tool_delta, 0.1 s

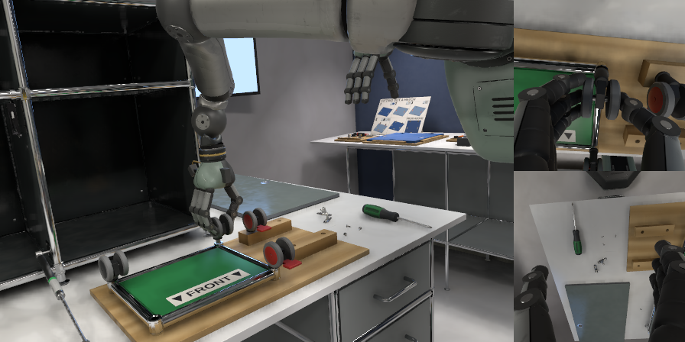R 280 25 964, 0 100 0, -78 0 -62, 126, tips 0 -75 145, 23 74 147, 0 74 147, -23 74 147. L -110 279 881, -1 100 0, 78 0 62, 34, tips 0 27 144, 23 -24 147, 0 -25 147, -23 -25 146. Base. Camera 371, -2 19 98, 100 9 0

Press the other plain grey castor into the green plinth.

R500500500 L500500513500500500485t500465483i500521493m500521493r500519494 B500500500
